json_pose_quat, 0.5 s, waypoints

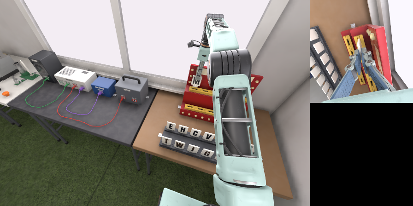R 694 135 269, 1 0 -100, 100 0 1, 5. Base. Camera -5 161 750, 64 22 -74, 32 -95 0
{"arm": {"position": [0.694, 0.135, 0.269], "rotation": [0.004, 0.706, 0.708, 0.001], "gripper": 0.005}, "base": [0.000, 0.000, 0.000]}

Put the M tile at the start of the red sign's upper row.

{"arm": {"position": [0.693, 0.132, 0.261], "gripper": 0.000}}
